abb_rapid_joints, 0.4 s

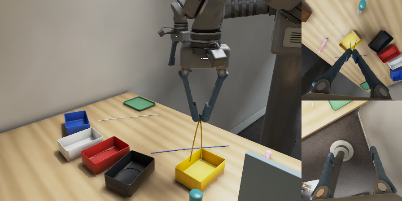R joints 83 -3 -85 81 120 -116 68, 473 136 944, 0 0 -100, 80 -60 0, 124. L joints 123 20 106 105 -99 -69 15, 241 674 982, -1 0 -100, 95 31 -1, 3. Camera 130 1172 1233, 40 -83 -39, -91 -42 -2
T_ROB_R: MoveAbsJ [82.7,-3.1,-84.7,80.6,120.3,-115.8,68.4], vmax, fine, tool0;
T_ROB_R: g_MoveTo 124.0;
T_ROB_L: MoveAbsJ [122.8,19.5,105.6,104.6,-98.8,-69.1,15.1], vmax, fine, tool0;
T_ROB_L: g_MoveTo 3.0;

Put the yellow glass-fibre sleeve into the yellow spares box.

T_ROB_L: MoveAbsJ [118.4,23.9,109.8,100.5,-96.1,-66.0,13.4], vmax, fine, tool0;
T_ROB_L: g_MoveTo 5.3;
